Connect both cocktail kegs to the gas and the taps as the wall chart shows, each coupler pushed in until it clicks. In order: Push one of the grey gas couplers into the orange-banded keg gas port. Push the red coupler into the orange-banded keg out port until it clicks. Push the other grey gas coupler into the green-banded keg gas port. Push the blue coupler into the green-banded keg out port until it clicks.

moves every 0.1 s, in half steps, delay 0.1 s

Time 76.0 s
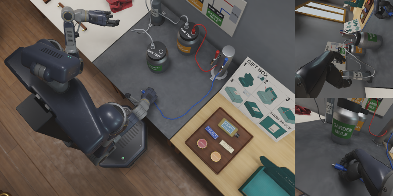C573 R467884372480593530566490575015t515529624i524560626m507559626r490540566l478539560e409835279 L425816457554570547418529550063t515492624i524415626m506414625r490460566l479461559e366846404

hold
Rt500502500i500499500m499499499
Rt501513497i499494498m499495497r500500498l500501498
Rt502523493i498489496m499489494r500500497l501500497
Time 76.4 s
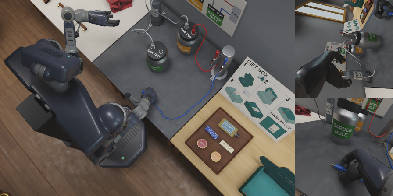C573 R467884372480593530566490575016t515529624i524560626m506558626r490540566l478539560e409835279 L425816457554570547418529550063t515492624i524415626m506414625r490460566l479461559e366846404

Rt503527489i497486494m499486493l501501497
Rt503525491r500500497l501501497 L501498497
Ri498486495m499486494r500500497 L503496496
Rt503524491r500500497l500500498
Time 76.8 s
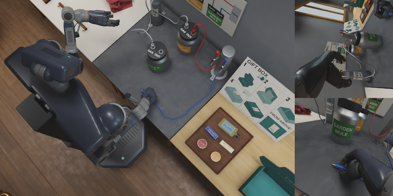C573 R467884372480593530566490575010t515532624i523559625m506557624r490540563l479540556e409835279 L426816457554570547418529550063t515492624i524415626m506414625r490460566l479461559e366846404

Rr500500497l500500498
Rt503527489i497486495m500486494l500500498
Rr500501497l500501498
R497502493
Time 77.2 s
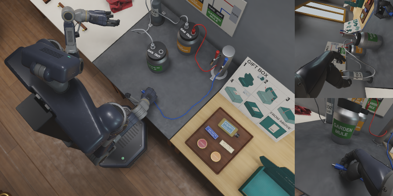C573 R467884372480593530566490575010t515532624i524559625m506556625r490540559l479540553e409835279 L426816456554570547418529550063t515492624i524415626m506414625r490460566l479461559e366846405

R495492494497498499500
R496474497498496496500i498485494r500501498l500501498
R499450503500492491500t503524491i498487495m499487494
R499432507501488484500t502519493i498489496m500489495r500501499
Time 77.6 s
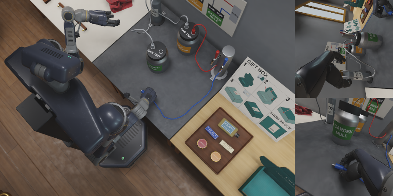C573 R466881372481594529564490576010t515532624i524559625m506556625r490541557l478542552e409834278 L426816456554570547418529550063t515492624i524415626m506414625r490460566l479461559e366846405

R499424512500482478500t502520493r500502499
R502422519500478471500m500489495
R503422525500474467500
R503422530501470464500
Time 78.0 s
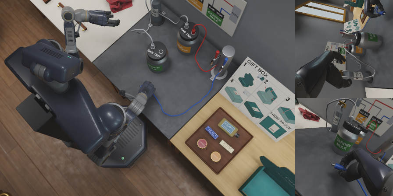C573 R467864375495596527549479584011t515532624i524559625m507556626r490543556l478542551e412836278 L426816456554570547418529550063t515492624i524415626m506414625r490460566l479461559e366846405

R501424530501468462500
R501426530501470460500
R501426530501470460500 L498500496
R503424530501470462500
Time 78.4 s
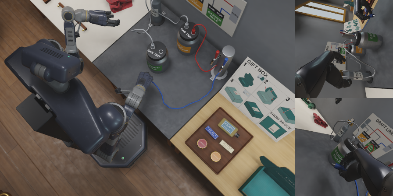C573 R469848383517594528521468593011t516532624i524559625m506556626r490543556l478542551e421841282 L426816456554570547418529550063t515492624i524415626m506414625r490460566l479461559e366846405

R502426528500470462500
R502426528500470462500
R503426530501470462500
R505426529501470462500
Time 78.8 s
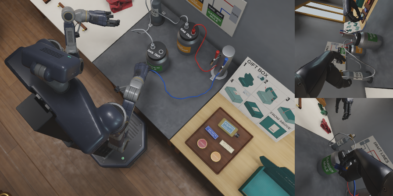C573 R470831390536586535489467594011t516532624i524559625m506556626r490543556l478542551e434847295 L426816456554570547418529550063t515492624i524415626m506414625r490460566l479461559e366846404

R504428527500470462500
R505432529500470462500
R508438531500470462500
R518454533501472464500
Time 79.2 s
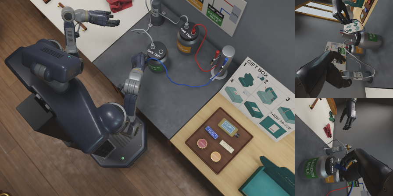C573 R472815397551574545460474588011t516532624i524559625m506556626r490543556l478542551e447848313 L426816456554570547418529550063t515492624i524415626m506414625r490460566l479461559e366846404

R530478539500476469500
R541504544500480473500
R550524549502482477500
R555538549502484481500t502522492i498488496m499488494
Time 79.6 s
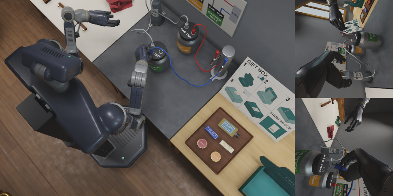C573 R480812407558561554440486579011t516532624i524559625m506555626r490543556l478542551e455846322 L426816456554570547418529550063t515492624i524415626m506414625r490460566l479461559e366846404

R550544545501488484500t502524491i498486495m499487493
R538540533500492487500t502527490i497485495m499486493
R524536522501494493500t502529488i497485494m499485492
R512528512501496497500t502526491i497486495m499487494r499500500
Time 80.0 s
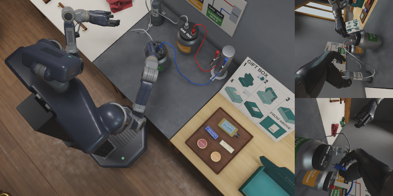C573 R490821416559555559433493574010t516532624i524559626m506555626r490543556l478542551e455846321 L426816456554570547418529550063t515492624i524415626m506414625r490460566l479461559e366846404

R506518504t501521493i498488496m499489495
R503508501501500497500
Rt501522493
hold
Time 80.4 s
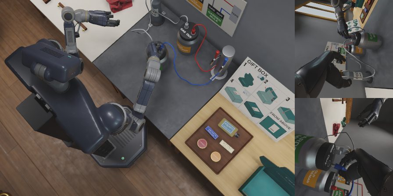C573 R491824418559554560432494573010t516531624i525558626m507555626r490543556l478542551e454847320 L426816456554570547418529550063t515492624i524415626m506414625r490460566l479461559e366846404

hold
R498500496505500496500 L499498498
R496502495508500489500
R493506495512500483500
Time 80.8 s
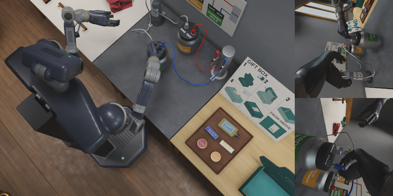C573 R491825418560551561432494573010t516531625i525558626m507555626r490543556l478542551e454847319 L426816456554570547418529550063t515492624i524415626m506414625r490460566l479461559e366846404

R492506493515500480500
R493508495514500478500
R494510496513500481500
R496512495509500487500
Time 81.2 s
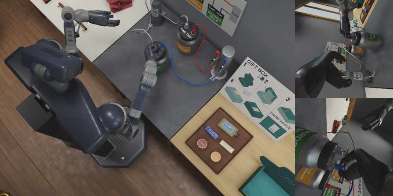C573 R490826418567535565431497572010t516531625i525558626m507555626r490543556l478542551e447849311 L426816456554570547418529550063t515492624i524415626m506414625r490460566l479461559e366846404

R498512496505500493500
R499516498504500498500
R499520498504500503500
R501530497507500510500t502524492i497487496m498487494
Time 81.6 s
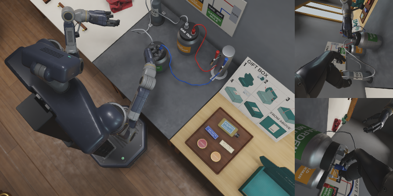C573 R489828417569529567431496572010t515531625i525558626m507555626r490543556l478542551e443849307 L426816456554570547418529550063t515492624i524415626m506414625r490460566l479461559e366846404

R505540497513500518500t503527490i497486495m498486493
R510550497518498523500t505529488i497485494m499484492
R512558497517498525500t508530488i497485494m501482491
R515560499511500523500t510529489
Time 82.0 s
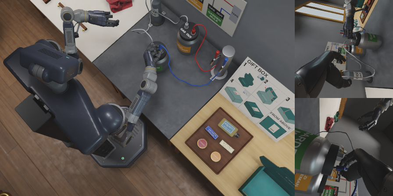C573 R488830417564525572431478569008t507535623i525555625m505560627r490543556l478542551e439848303 L425815456554569547418530550063t515492624i524415626m506414625r490460566l479461559e366845404

R521560499507502519500t512525490i496487494
hold
R512532503
R505516506483500493500
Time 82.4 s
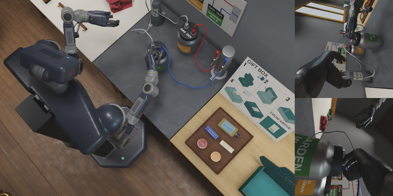C573 R489834416562526574434466567006t504539621i525556625m498563629r490543556l478542551e436848301 L425815456554570547418529550063t515492624i524415626m506414625r490460566l479461559e366846404

R499502507474500484500
R499496507476500483500
R503494505482500486500
R502494504489500492500t509526490m506481490
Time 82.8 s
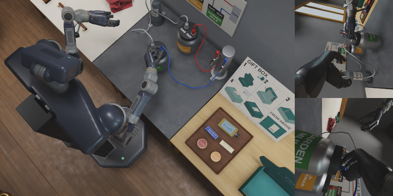C573 R489833417565529570432483571007t508536623i525556625m499559629r490543556l478542551e438849302 L426816456554570547418529550063t515492624i524415626m506414625r490460566l479461559e366846404

hold
Rt509527489m505480489
R501500502
R499502498
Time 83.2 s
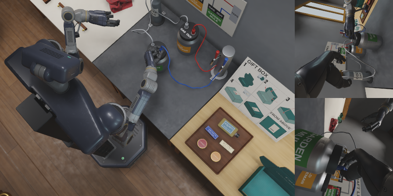C573 R489832417566529569431486571008t513534624i525556625m507559629r490543556l478542551e439849303 L426815456554570547418529550063t515492624i524415626m506414625r490460566l479461559e366846405

hold
hold
hold
Rt502525491i496488496m495482491
Rt501511497i498495498m498492497
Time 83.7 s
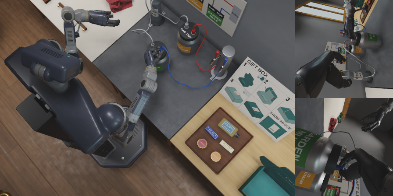C573 R489831417566529569431486571009t514534624i525556625m509559628r490543556l478542551e439849304 L426816456554570547418529550063t515492624i524415626m506414625r490460566l479461559e366846404

R500508500t501499500i500501500m501501500
Rt502498500i501502500m504502500
Rt501497500i501503500m502503500
Rt501497500i501504500m502503499
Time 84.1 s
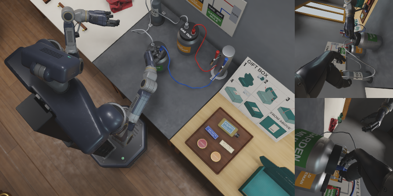C573 R489832417566529569431487571014t513531624i525558626m509562629r490543556l478542551e439849303 L426816456554570547418529550063t515492624i524415626m506414625r490460566l479461559e366846404

Rt502491500i500510500m500512497r500499504l500499503
Rt501491500i499509500m498510497
R499498498t501496500m497505498r500498507l501498506
Rt500501500m498499499l501499503
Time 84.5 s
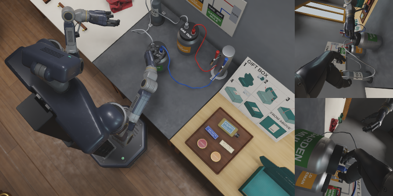C573 R489833417566530569431487571032t515522624i525567625m508571626r490542559l478541553e439849304 L426816456554570547418529550063t515492624i524415626m506414625r490460566l479461559e366846404

Rt500503500r500501503l500500503
R498498496m499498500r500500502l500500502
R497496495r500500502
R493492490r500499503
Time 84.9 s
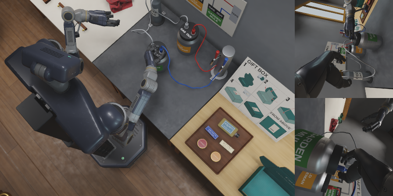C573 R489832417566530569431487571029t515525624i524568625m507569626r490541564l478540558e439849304 L426816456554570547418529550063t515492624i524415626m506414625r490460566l479461559e366846404

R488488484r500500501l501500501
R479478475r500499501
R470468466t500498500i499502500m500502500
R470448461499502503500t500489500i499511500m500510500l500499501
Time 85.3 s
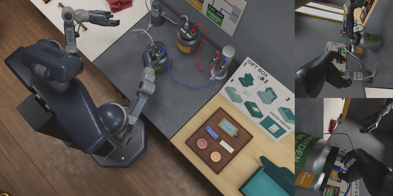C573 R486829413566530569431487571029t515525624i524568625m506569626r490540566l479540559e437848301 L426816456554570547418529550063t515492624i524415626m506414625r490460566l479461559e366846404

R476426458498502505500t500483500i500517500m500517500
R483408459497502508500t500486500
R491398458498502510500
R511418448495504513500
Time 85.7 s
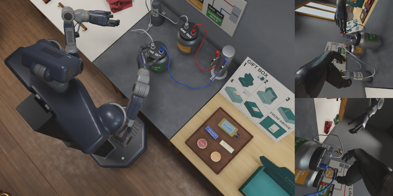C573 R481812405565534568433485572060t515510625i524585626m506585626r490540566l478539559e438849302 L426816456554570547418529550063t515492624i524415626m506414625r490460566l479461559e366846404

R534454437493504519500
R556490427493506523500
R575516420491506527500
R584528415491506527500
